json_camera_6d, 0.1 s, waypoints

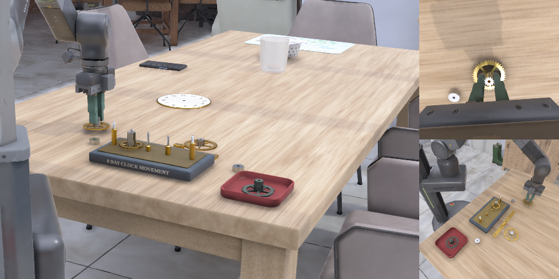R -285 -56 1761, -3 95 31, 41 -27 87, 17. Base. Camera 1301, 4 -95 -31
{"arm": {"position": [-0.285, -0.056, 1.761], "rotation": [-0.912, -0.157, 0.379, 0.408, -0.273, 0.871], "gripper": 0.017}, "base": [0.000, 0.000, 0.000]}

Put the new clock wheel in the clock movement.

{"arm": {"position": [-0.235, -0.079, 1.678], "rotation": [-0.913, -0.163, 0.374, 0.406, -0.273, 0.872], "gripper": 0.012}, "base": [0.000, 0.000, 0.000]}
